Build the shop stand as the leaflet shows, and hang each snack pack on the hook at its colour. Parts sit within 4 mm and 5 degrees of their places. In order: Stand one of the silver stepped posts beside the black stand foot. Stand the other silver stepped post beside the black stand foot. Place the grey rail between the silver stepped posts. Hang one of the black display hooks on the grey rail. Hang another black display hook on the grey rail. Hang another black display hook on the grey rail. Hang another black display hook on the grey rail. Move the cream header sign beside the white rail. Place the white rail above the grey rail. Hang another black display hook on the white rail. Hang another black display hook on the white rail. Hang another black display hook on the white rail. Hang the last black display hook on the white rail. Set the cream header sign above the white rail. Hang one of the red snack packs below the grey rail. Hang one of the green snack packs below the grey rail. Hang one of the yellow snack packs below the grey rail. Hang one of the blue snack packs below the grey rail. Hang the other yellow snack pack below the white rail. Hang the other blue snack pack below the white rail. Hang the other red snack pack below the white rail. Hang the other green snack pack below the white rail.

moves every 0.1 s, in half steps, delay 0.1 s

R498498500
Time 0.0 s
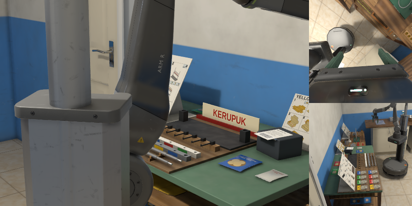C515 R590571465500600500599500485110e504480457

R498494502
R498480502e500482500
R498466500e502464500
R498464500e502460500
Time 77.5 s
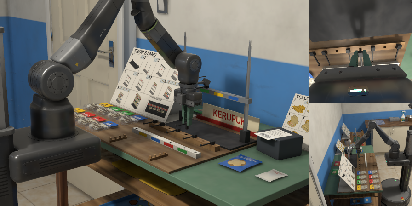C515 R529631683500600500563500422014e474500665

R550416521
R554414522
R557416524
R563424527
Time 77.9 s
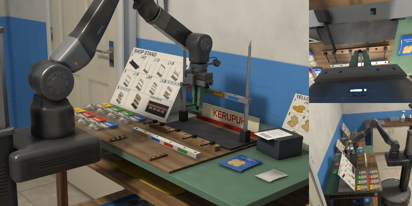C515 R539613687499600500563500422014e472496662

R567434527
R567446527500500498500
R559458526
R542480520
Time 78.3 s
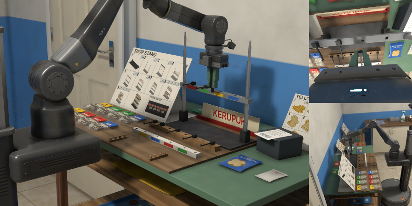C515 R555597694500600500563500422014e477501663

R525500511
R510508503
R500510500
hold
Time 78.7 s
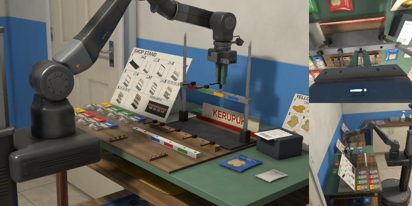C515 R560597696500600500563500422014e480504665

hold
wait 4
R498500498
R498504498500500498500
R498508498
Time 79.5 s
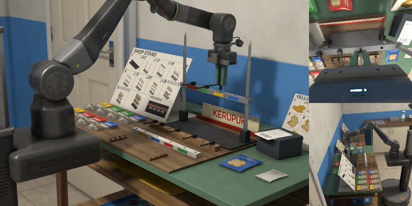C515 R560598696500600500563500422014e480504665

R498510498
R498510498
R498508500
hold
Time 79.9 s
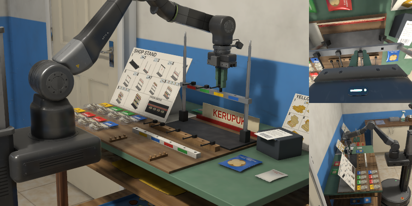C515 R560600696501600500563499422014e480505665

R498500500
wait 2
R498502500
R498504500
R498508500
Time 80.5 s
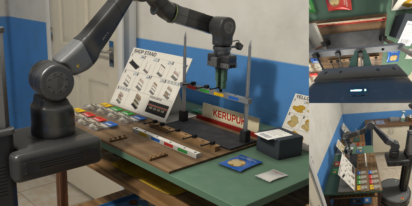C515 R560601696501600500563499422014e481505665

R498510498
R498510498
R498508500500500500514
hold
